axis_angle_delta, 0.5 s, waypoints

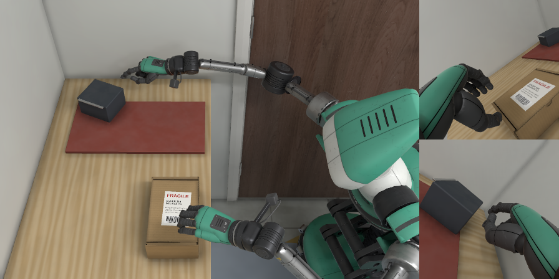R 767 -597 901, 43 -25 -87, 75 -43 49, 0, tips 33 79 95, 29 110 121, 5 40 66, -10 37 59, -22 37 57. L 736 78 1005, 29 -44 -85, -71 50 -50, 45, tips 15 -17 124, 21 -77 125, 4 -76 126, -13 -77 122, -28 -80 109. Base. Camera 885 689 2024, -19 -64 -75, -96 28 0

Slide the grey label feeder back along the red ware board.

right position: 1.4 -0.1 -4.0; rotation: 0.07 0.03 1.00 4.0; thumb: -0.1 -0.1 0.0; index: 0.0 0.0 0.0; middle: 0.0 0.0 -0.2; ring: 0.0 0.0 0.0; little: 0.1 0.1 -0.2
left position: 0.0 0.0 0.0; rotation: -0.68 -0.27 0.69 0.4; gripper: 4.5; thumb: 0.0 0.1 0.0; index: 0.0 0.0 0.0; middle: 0.0 0.0 0.0; ring: 0.0 0.0 0.0; little: 0.0 0.0 0.0
base: 0.0 0.0 -0.1
